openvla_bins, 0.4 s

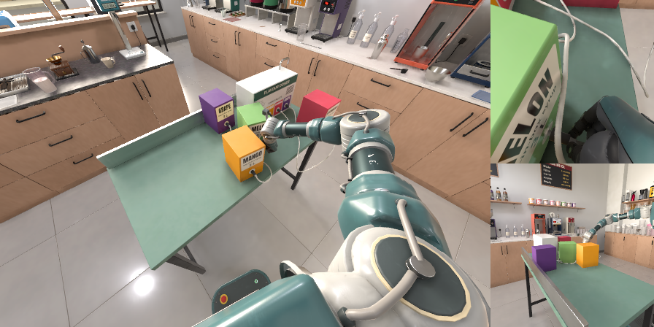R 83 -89 871, -54 31 78, 82 2 57, 0, tips 11 48 121, 15 65 127, 7 45 63, -10 43 56, -22 42 51. Base. Camera 690, 0 -61 -79

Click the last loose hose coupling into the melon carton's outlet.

126 129 125 128 127 128 0 128 128 128 128 128 128 128 128 128 128 128 128 128 128 128 128 128 128
